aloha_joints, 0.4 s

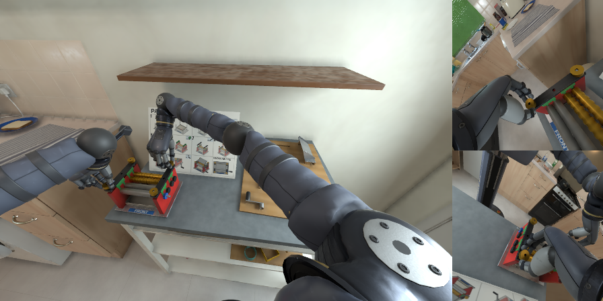R joints 86 11 -73 37 111 -108 -103, 601 -100 142, 0 0 -100, -71 70 1, 19, tips 15 26 124, 24 61 126, 6 60 126, -10 40 66, -21 39 59. L joints 90 20 -87 87 54 -105 106, 613 108 143, 0 0 -100, -71 -71 0, 18, tips 15 -30 125, 25 -63 126, 6 -63 126, -10 -40 64, -21 -39 57. Torso joints 685. Base. Head -33 39. Camera 122 -47 548, 65 -43 -63, -55 -84 0
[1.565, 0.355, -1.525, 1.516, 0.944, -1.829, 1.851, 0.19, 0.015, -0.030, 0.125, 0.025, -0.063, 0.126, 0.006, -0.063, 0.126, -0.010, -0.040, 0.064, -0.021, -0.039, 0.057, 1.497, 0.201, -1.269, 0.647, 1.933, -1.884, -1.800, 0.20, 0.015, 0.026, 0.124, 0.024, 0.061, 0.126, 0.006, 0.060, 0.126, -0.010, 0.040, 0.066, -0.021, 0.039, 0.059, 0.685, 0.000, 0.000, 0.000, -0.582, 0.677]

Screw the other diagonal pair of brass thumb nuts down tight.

[1.564, 0.435, -1.524, 1.611, 0.921, -1.690, 1.655, 0.04, 0.015, -0.038, 0.123, 0.023, -0.058, 0.124, 0.006, -0.058, 0.124, -0.010, -0.040, 0.059, -0.021, -0.039, 0.054, 1.455, 0.320, -1.224, 0.851, 1.935, -1.723, -1.509, 0.03, 0.016, 0.038, 0.121, 0.022, 0.052, 0.124, 0.006, 0.054, 0.123, -0.010, 0.040, 0.061, -0.020, 0.040, 0.055, 0.685, 0.000, 0.000, 0.000, -0.580, 0.677]
